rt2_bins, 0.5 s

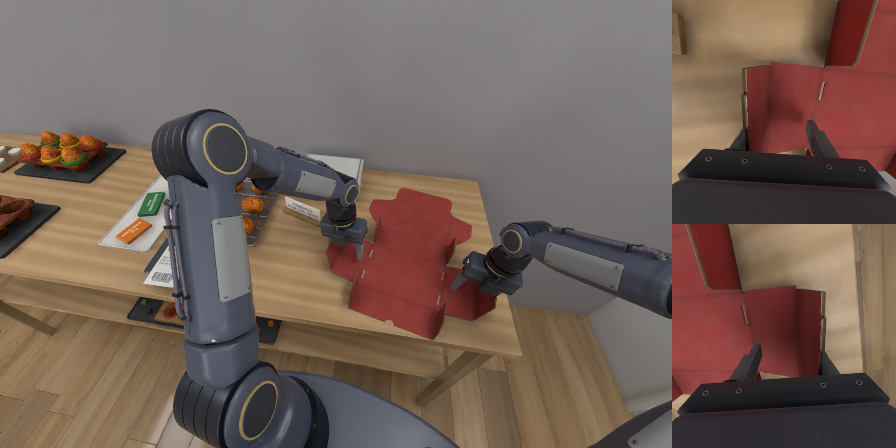R 480 -151 897, 0 13 -99, 1 -99 -13, 65. L 479 175 897, 0 -12 -99, 1 -99 12, 64. Base. Camera 46 30 1528, 61 25 -75, 38 -93 0

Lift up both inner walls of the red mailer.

0 127 139 128 114 127 128 106 128 117 128 140 128 128 107 128 128 128
